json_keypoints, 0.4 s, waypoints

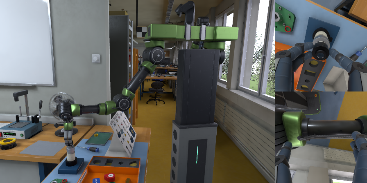R 235 -243 1626, 0 0 -100, 100 0 0, 126, tips 0 -75 145, 12 74 147, -12 74 147. L 20 777 1026, -1 0 -100, 100 -1 -1, 34, tips 0 26 144, 12 -25 146, -12 -25 146. Base. Camera -1137 555 1558, 97 -18 -18, -18 -98 1
{"right": {"points": [235.7, -242.5, 1745.6, 162.4, -242.9, 1625.8, 308.5, -242.8, 1625.5], "thumb": [0.0, -75.2, 145.4], "index": [11.5, 73.7, 146.7], "middle": [-11.5, 73.7, 146.7]}, "left": {"points": [21.0, 777.1, 1146.0, 46.9, 776.9, 1025.8, -6.6, 777.6, 1026.2], "thumb": [0.0, 25.9, 144.4], "index": [11.5, -24.8, 146.2], "middle": [-11.5, -24.8, 146.1]}, "base": [0.0, 0.0, 0.000]}

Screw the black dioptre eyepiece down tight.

{"right": {"points": [236.2, -243.7, 1745.4, 162.9, -243.9, 1625.5, 309.0, -243.9, 1625.3], "thumb": [0.0, -74.5, 145.7]}, "left": {"points": [20.7, 777.9, 1148.0, 33.9, 800.2, 1027.8, 6.4, 754.3, 1028.1], "thumb": [0.0, 24.6, 144.1], "index": [11.5, -25.2, 146.2], "middle": [-11.5, -24.6, 145.9]}, "base": [0.3, -0.2, 0.000]}
